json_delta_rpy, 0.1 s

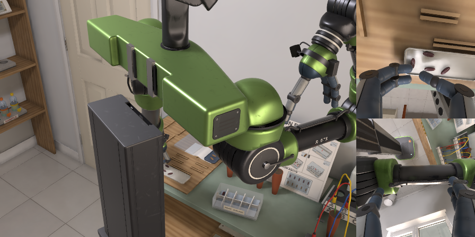R 244 -236 1645, 0 0 -100, 100 0 0, 126, tips 0 -75 146, 12 74 147, -12 74 147. L 305 603 892, 0 0 -100, 37 -93 0, 12, tips 0 15 130, 12 -14 131, -12 -14 131. Base. Camera -432 -760 2128, 45 72 -54, 85 -53 0

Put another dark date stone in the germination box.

{"left": {"position": {"x": 1.2, "y": 0.7, "z": -5.3}, "rotation": {"roll": 0.0, "pitch": 0.1, "yaw": -0.2}}}
